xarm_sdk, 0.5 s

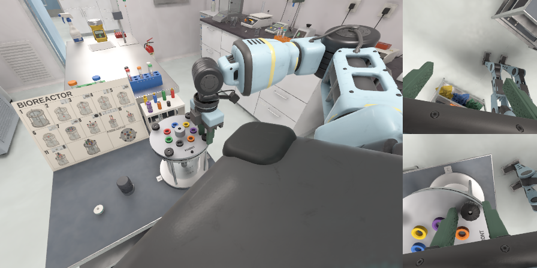R 371 -357 224, 0 0 -100, -95 31 0, 39. L 308 411 386, 0 0 -100, 0 -100 0, 110. Base. Head -49 45. Camera 132 -61 619, 46 -53 -71, -76 -65 0
right.set_servo_cartesian([370.8, -357.5, 224.5, 180.0, -0.1, -108.2])
right.set_gripper_position(305)
left.set_servo_cartesian([308.1, 410.8, 386.1, 179.9, -0.1, 0.1])
left.set_gripper_position(850)
base.move(0.0, 0.0, 0.0)
head.move(-49.1, 45.4)

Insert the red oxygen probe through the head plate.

right.set_servo_cartesian([370.5, -357.1, 242.5, 180.0, -0.1, -108.4])
left.set_servo_cartesian([308.2, 410.5, 386.1, 179.9, 0.0, 0.1])
base.move(0.0, 0.1, 0.0)
